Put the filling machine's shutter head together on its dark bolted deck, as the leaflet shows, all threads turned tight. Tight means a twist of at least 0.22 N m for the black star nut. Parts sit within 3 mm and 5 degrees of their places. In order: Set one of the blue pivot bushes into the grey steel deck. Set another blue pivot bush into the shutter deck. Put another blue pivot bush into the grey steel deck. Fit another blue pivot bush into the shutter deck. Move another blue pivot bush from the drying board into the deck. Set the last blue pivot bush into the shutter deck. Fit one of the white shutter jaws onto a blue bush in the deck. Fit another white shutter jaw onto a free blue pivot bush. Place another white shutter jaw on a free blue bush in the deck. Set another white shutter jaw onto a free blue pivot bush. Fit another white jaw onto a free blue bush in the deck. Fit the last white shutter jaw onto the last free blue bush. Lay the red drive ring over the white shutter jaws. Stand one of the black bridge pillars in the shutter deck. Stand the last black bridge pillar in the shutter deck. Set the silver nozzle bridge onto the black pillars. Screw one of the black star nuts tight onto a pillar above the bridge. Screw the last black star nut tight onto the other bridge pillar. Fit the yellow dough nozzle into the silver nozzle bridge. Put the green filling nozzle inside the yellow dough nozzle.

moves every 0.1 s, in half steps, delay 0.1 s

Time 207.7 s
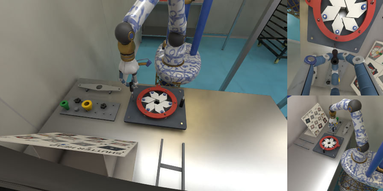C547 R482614377501600500458500409014t500485646i513507645m487507645e531516431

R500510500
R500510500
R500512500
R500512500
hold
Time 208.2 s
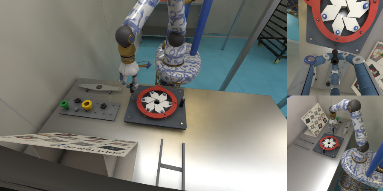C547 R482617378501600500458500409014t500485646i513507645m487507645e530516430

R500502500
hold
hold
R500522500
R500544500
R500560500
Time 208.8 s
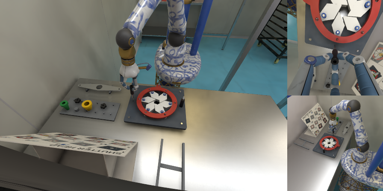C547 R482621378501600500458500409014t500485646i513507645m487507645e530517429

R500564500
R500556502
R500542500500500500500
R500528500
R502518500
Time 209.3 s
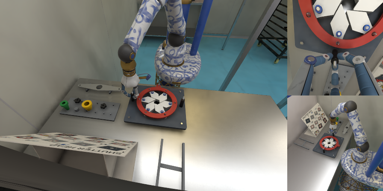C547 R482635378501600500458501409014t500485646i513507645m487507645e526521424

R500508500
hold
Rt500511495i487493493m512491493
hold
Rt500508496i490495495m509494495
R500502500t500503499i497498499m503498499
R500500500t500499500i501500500m500501500
Rt500499500i501500500m499501500
R500500500t500498500i501501500m499501500
Rt500498500i502501500m498501500
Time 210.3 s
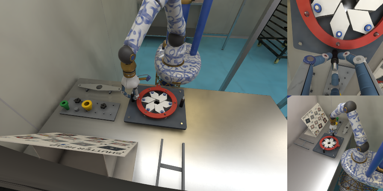C547 R482636378501600500458501409018t500483646i514508646m485508645e525522423

R500496500t500494500i505503500m495503500
R500482500t500488501i511506501m490506501
R500466502t500484501i515509501m485509501
R500442502t500482500i517510501m483510501
R493428504500502500500t500482500i517510500m483510500
R467436519500512500500t500482500i516510500m484510500
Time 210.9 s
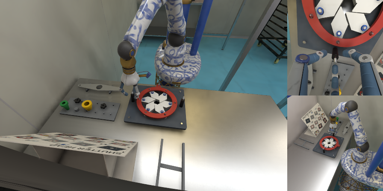C547 R482629378501600500458500409053t500465647i530517647m470517647e527519426

R437458539500524500500t500487500i512507500m488507500
R415494554502532500500
R406524560502536500500i503502500
R405540562500538500500
R403542561500538502500
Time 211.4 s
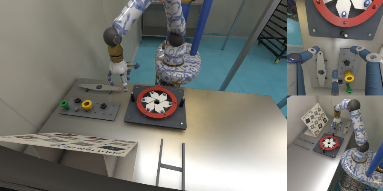C547 R466622388501600500439501421090t500446647i546526647m454527647e523520429

R405542562501536502500
R405542562501536502500
R405542562500538502500
R408542560500536502500
R417538554500532502500
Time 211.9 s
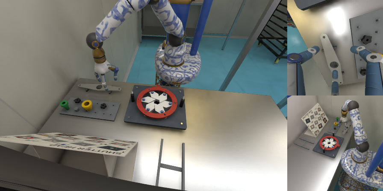C547 R441633405501600500416501446091t500446647i546527647m454527647e507529427

R430534545500526502500
R454532530500518502500
R474530516500510502500
R490524506500504502500
R498516501
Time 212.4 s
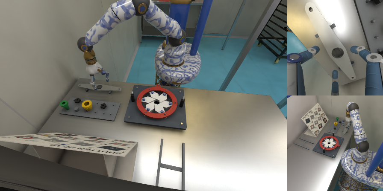C547 R425642415501600500407501464091t500446647i546527647m454527647e494540428

hold
hold
hold
hold
R499514504
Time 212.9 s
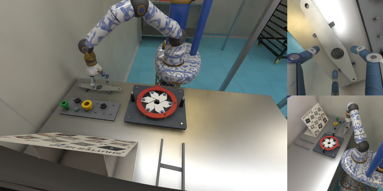C547 R425644415500600500407500464091t500446647i546527647m454527647e494541428

R498526508
R499530506
R500526502
R500518500
R500510500500502500500
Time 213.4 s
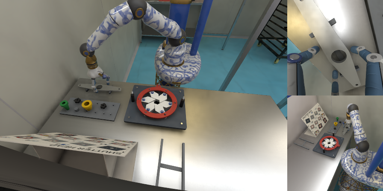C547 R424650416500600500407500464091t500446647i546527647m454527647e492543428

R500504500
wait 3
R500498500
hold
R500498500
hold
hold
Rt500503500i498499500m502499500
Rt500508500i493496500m507496500
Rt500512500i490494500m510494500
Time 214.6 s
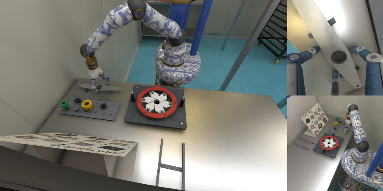C547 R424651416500600500406500465090t500447647i546527647m454527647e491544428

Rt500512500i490494500m510494500
Rt500512500i501500500m510494500
Rt500503499i494496499m504498499
Rt500510497i481489495m513493496
Rt500517494i469482490m522489492
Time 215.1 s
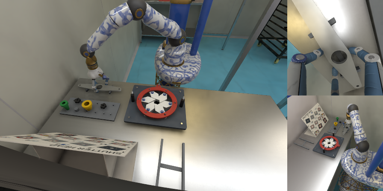C547 R424651416500600500406500465069t500460647i541524647m465519647e491544428

R500496500t500520494i468481489m524489492
R500482500i468481489m521494494
R504466499t500517495i471482490m519499494
R523448489t500514496i471480490m519502495
R548438481m520503495
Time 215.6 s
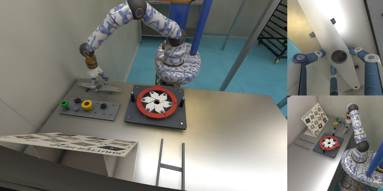C547 R424648416500600500406500465059t500465645i540524647m470511645e492542428

R573438468
R590444460i470479489m520502494
R599450456
R601450456i470479489m520503494
R603450457
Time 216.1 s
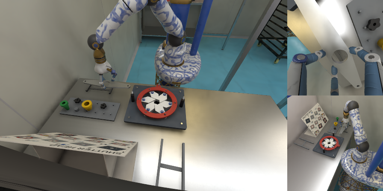C547 R443635407499600500406499465060t500466645i542523647m472514645e509528427

R603450457
R601450456500500498500t501511496m518502494
R601452456
R603456455
R603462455500498500500t501511497i467481489m517503495
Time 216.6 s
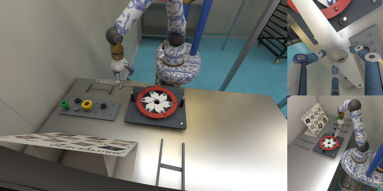C547 R470623396499600500406500465060t500466645i544522647m474516645e529516431

R606476453
R608490452
R608500452t501510497i467482489m516504495
R605502455
R596502461
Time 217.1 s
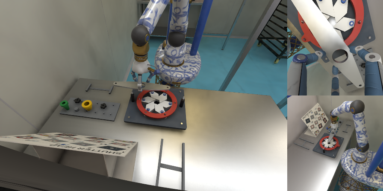C547 R498619383499600501407499465060t500466645i544523647m474516645e541512436

R580504466
R553510476
R530516487
R512514495
R504508499
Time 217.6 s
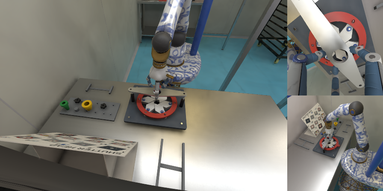C547 R515622375499600501407499464060t500466645i544523647m474516645e545512434

R500502500
Rt501509497i466482489m516504496
R500496502
hold
R500496500
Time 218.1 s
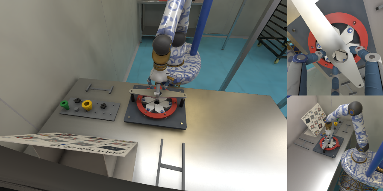C547 R516624375500600500407500464060t500466645i544523647m473517645e545513433

hold
R500496502498502500500
R501494506496506499500
R500494508492508498500
R501496506494506499500
R500500502
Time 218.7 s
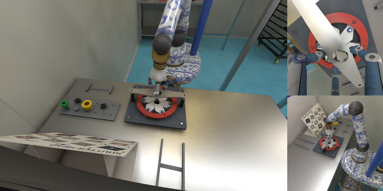C547 R516624376500600498405500468061t500466645i543524647m473517645e545512435

R500502500
R500502502
R501500502
R500500500
R500502500
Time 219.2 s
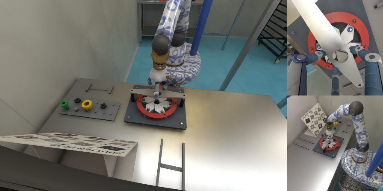C547 R516626376501600497405500469061t500466645i543524647m473517645e545512434

R500502500
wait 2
Rt501508498i466482489m517503495
hold
R500496502
R500500502
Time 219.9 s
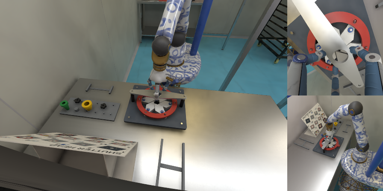C547 R516627376501600497405500469061t500466645i543524647m473517645e545512433

R500504502500500502500
R502508500
R502508500
R500506500500500500500
R500506500
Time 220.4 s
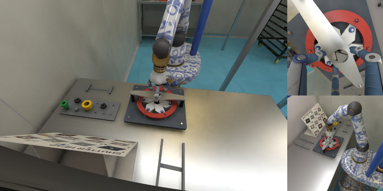C547 R516630376500600497405499469061t500466645i543524647m473517645e545513432

R500506500
R500508502
R500496500
R500494500
hold
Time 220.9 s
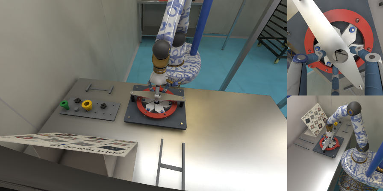C547 R516630376500600498405499469060t500466645i543524647m473516645e544513431

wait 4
R500496500
hold
hold
R502496500
R503496503
R501496504
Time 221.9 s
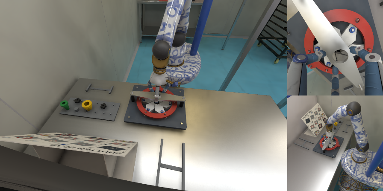C547 R516631376500600498405499469061t500466645i543524647m473517645e544514431

R499496504
R497496503500500498500
R496496501
R496496499
R499496498t501508497i466483488
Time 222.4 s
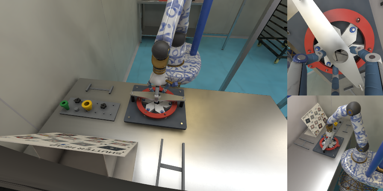C547 R516631376501600498405500468060t500466645i544524647m473517645e544514430

R502496499
hold
R503496503t501508498
R501496502
R500498502
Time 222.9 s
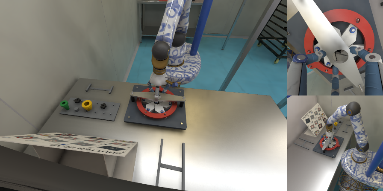C547 R516631376501600498405500468060t500467645i543524647m473517645e544514430

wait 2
R500498500t501506498i474486493m510498497
R500496500t500502499i491495499m504501499
Rt500499500i501500500m500501500
Rt500499500i501501500m499501500
Rt500498500i501501500m498502500
R500494500t500497500m498502500
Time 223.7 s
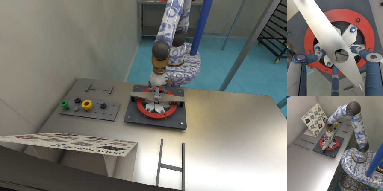C547 R516631376501600498405500468064t500465645i546526647m472517645e544514430

R500486500t500492500i503502500m494504500
R500476502t500486501i508505500m486508501
R500468502t500488501i507504500m487507501
R500466500i503502500
R500478500t500497500i498500499m496502500
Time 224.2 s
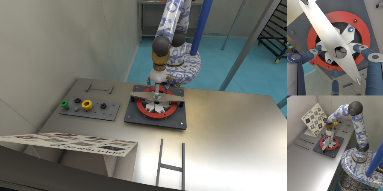C547 R516626376501600498405500469089t500451646i553530647m458525646e545512433

Ri497499500
Ri496498500
Ri496498500m499500500
R498498500500498500500t500503500i498499500m502498500
R486494499500490500500t500509500i494497500m507495500
R467490498500480500500t500512500i490494500m510494500
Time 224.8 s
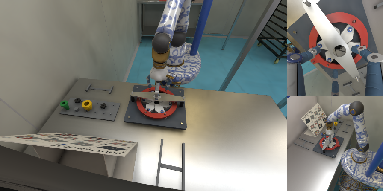C547 R516624376501600498405500468088t500449646i548528647m456526646e545512435

R445486497500466500500t500512500i490494500m510494500
R429482497500454502500t500511500i490494500m510494500
R411480495500442502500t500504500i490494500m505497500
R397482494501434502500t500504500i490494500m504498500
R387490492501430502500i498499500m503498500
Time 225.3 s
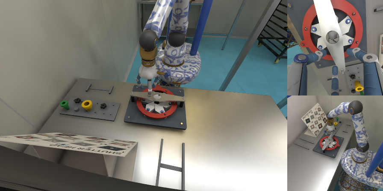C547 R501620375501600498421499438056t500466646i534520647m470517646e540513433

R386502494500428502500t500510498i491495497m512493497
R388516494500428502500t500502500i497498500m502499500
R390530495500428502500t500506498i489494497m508495497
R395540494500430502500t500497501i501500501m496502501
R399546494500434502500i502501501
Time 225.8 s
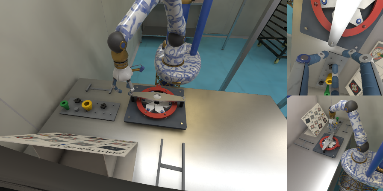C547 R471622374501600500475500403039t500472645i525514645m477513645e523522424

R399550494500434502500m495503502
R401550493498436501500
R411546493498442501500
R427542495499452504500
R452536495499468504500
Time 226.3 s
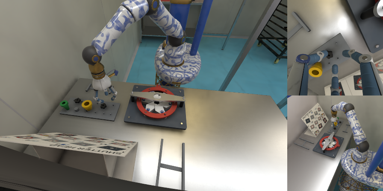C547 R445634373501600500532500405045t500470646i526515646m473515647e503538419

R476532498500482502500
R492524498
R499516498
hold
hold
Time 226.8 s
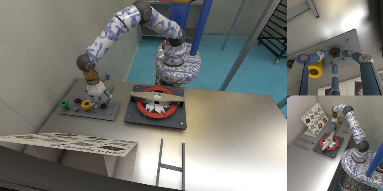C547 R438641372500600501547500412045t500470646i526515646m473515647e497545417

hold
hold
R500516500
R500532500
R500536500
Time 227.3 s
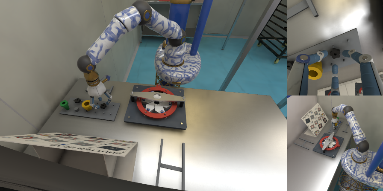C547 R438644372500600500547500412045t500470646i526515646m473515647e497546417

R500530500
R500520500
R500512500
R500506500
hold
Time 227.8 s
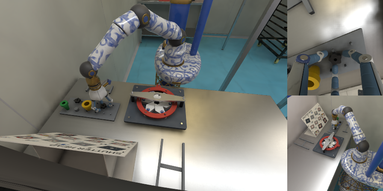C547 R438650372500600500547500412045t500470646i526515646m473515647e495549416

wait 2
Rt500505500i496498500m505497500
Rt500510500i491495500m510495500
Rt500502499i497498499m503498499
Rt500505498i492495497m508496497
Rt500499500i500500501m503498500
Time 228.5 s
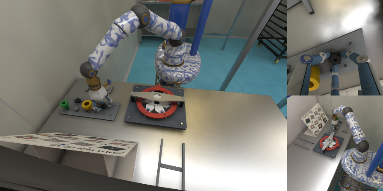C547 R438650372500600500547500412032t500476646i521512646m480512647e495549416

Rt500502500i498499500m503498500
Rt500506498i492496497m507496497
Ri491495495m507496496
R500490500t500506498i492495496
R502474500
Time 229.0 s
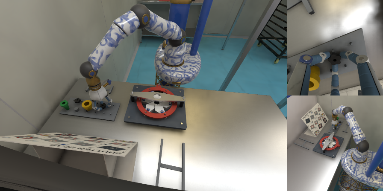C547 R438650372500600500547500412028t500477646i519511646m482510646e495549416

R513456499500494500500
R531444499500482500500
R556436497500468500500
R579432496500454500500
R596432496500446500500t500507498i492495497m508496497
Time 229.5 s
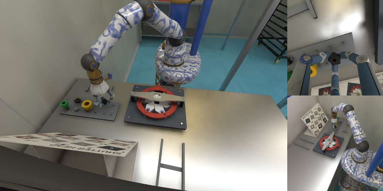C547 R444639372500600500557500418028t500477646i519511645m482510645e500540419

R599432497500444498500t500508497i491494496m509495496
R599434497500444498500t500509496i489493495m511494495
R602438495500442498500
R608452495500438498500
R614470494500434498500
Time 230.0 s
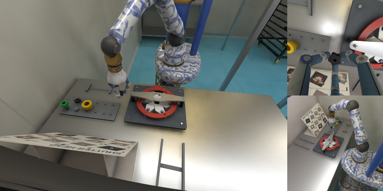C547 R470621371499600499590500456027t500477645i519511645m483510645e516523428

R618488495502434500500
R620496496500432500500
R621500494500432498500
R618500495500432498500
R619500493500432498500
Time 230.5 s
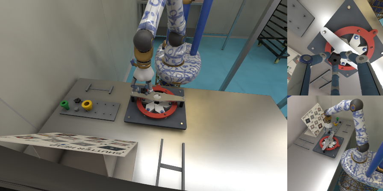C547 R501618369499600499599501515027t500477645i519511645m483510645e529515434

R618500495500434498500
R618500495500434498500
R618500495500432498500
R610500495500436498500
R596500496500446500500
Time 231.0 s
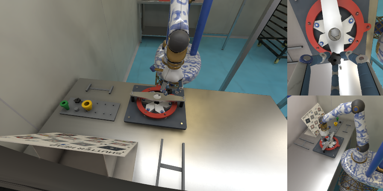C547 R532618367499600500572501569027t500477645i519511645m483510645e538512436

R573508497498460500500
R548516497499474498500
R525520498500486498500
R508514500i489492495m509494496
R500508500
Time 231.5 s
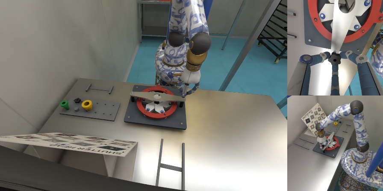C547 R549621366499600499545501589027t500477645i519511645m483510645e540513434

R498504500
hold
hold
hold
R500500500498500500500
R500502500
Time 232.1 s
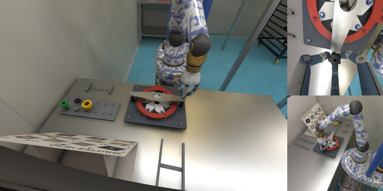C547 R549622366500600500545500589027t500477645i519511646m482510645e540513433

R502506500499500498500
R500510500
R500510500
R500510500
R500512500
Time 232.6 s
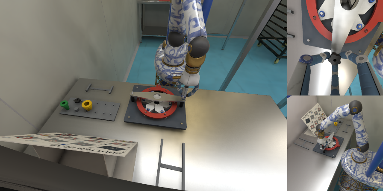C547 R549624366501600499545501589027t500477645i519511646m482510645e539514432

R500512500
R500512500
R500510500
R500510500
R500500500
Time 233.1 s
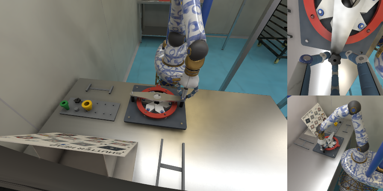C547 R550627366501600499545501589027t500477645i519511646m482510645e539514430

hold
hold
Ri489491494
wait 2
R498500500500520500500t500511496i486490492m513493494
R498500500500542500500t500518492i479485486m521488488
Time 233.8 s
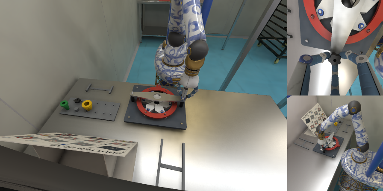C547 R550627366501600499546501589027t500477645i519510645m482510645e539514431

R498500500500574500500t500519491i477485485m522487487
R498500500502600500500
R498500500502612500500
R498500500502614499500
R498500501502616499500
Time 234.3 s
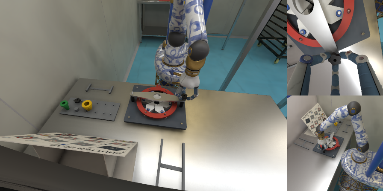C547 R550627366500600499595501530026t500478645i519510645m483510645e542514430

R498500501502614500500
R498500501502614500500
R498500501502614500500
R498500501500616500500
R500500502500616500500
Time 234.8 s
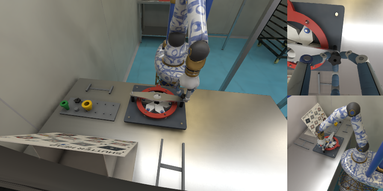C547 R549627366499600500574500433026t500478645i519510645m484511645e546514430

R500500502500614500500i476485485m520486487
R500500502500614500500
R500500502500614500500
R500500502500614498500
R501500502500614498500
